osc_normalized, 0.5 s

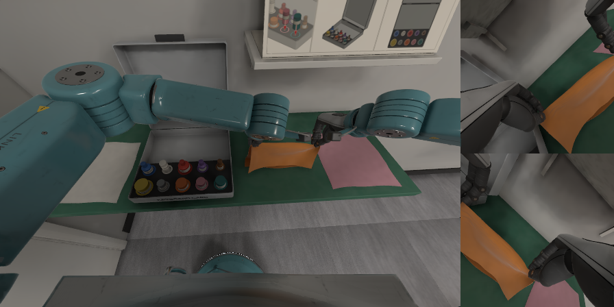R 493 -276 115, 0 0 -100, 100 4 0, 0, tips 14 40 124, 20 50 126, 4 52 123. L 486 -77 116, 0 0 -100, -100 -4 0, 0, tips 17 -45 122, 21 -59 124, 5 -50 125. Base. Camera 175 0 490, 59 0 -81, 0 -100 0

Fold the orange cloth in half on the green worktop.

[0.123, 0.005, -0.157, -0.004, 0.004, 0.000, 1.00, 0.000, 0.000, 0.000, 0.000, 0.000, 0.000, 0.000, 0.000, 0.000, 0.121, 0.004, -0.163, 0.000, 0.000, 0.000, 1.00, 0.000, 0.000, 0.000, 0.000, 0.000, 0.000, 0.000, 0.000, 0.000, 0.000, 0.000, 0.000]
